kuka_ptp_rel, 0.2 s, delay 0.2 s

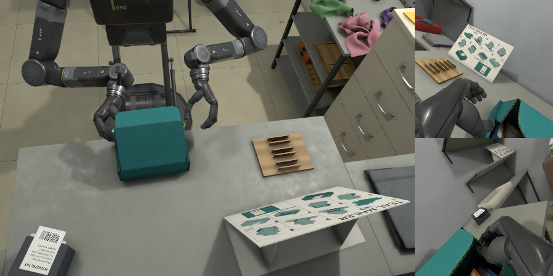R joints 40 25 -67 115 -36 -94 153, 527 -89 914, 90 34 -29, 37 -93 7, 0, tips 16 39 124, 20 54 125, 4 52 126, -12 49 121, -29 50 110. L joints 29 46 -44 132 -6 -74 133, 501 169 924, 68 -55 -49, -63 -78 -1, 48, tips 15 -16 124, 21 -78 125, 4 -78 125, -12 -79 122, -27 -81 109. Torso joints 256. Base. Camera 1074 31 1800, -49 16 -86, 16 98 9

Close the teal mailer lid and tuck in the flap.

L: PTP_REL {A1 5.72, A2 3.37, A3 -1.33, A4 -5.08, A5 13.06, A6 8.55, A7 -9.74}
